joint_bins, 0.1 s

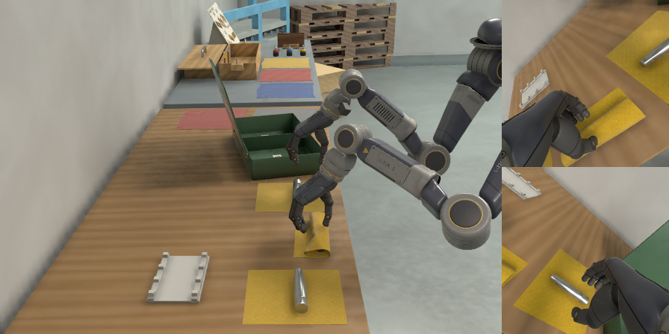R joints -23 42 16 92 -15 -95 1, 575 -116 952, -1 0 -100, 100 0 -1, 50, tips 15 14 124, 21 79 126, 4 79 125, -12 80 122, -28 81 109. L joints 28 54 -64 85 32 -84 37, 567 116 883, -14 1 -99, -99 6 14, 36, tips 16 -22 124, 21 -72 126, 4 -73 125, -12 -73 122, -28 -75 109. Torso joints 565. Base. Camera 621 1350 1542, 7 -92 -38, -100 -6 -4

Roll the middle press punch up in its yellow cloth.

128 128 128 128 128 128 128 133 128 128 128 128 128 128 128 128 128 128 128 128 128 128 128 129 126 127 128 126 130 128 95 128 128 128 128 128 128 128 128 128 128 128 128 128 128 128 128 128 128 128
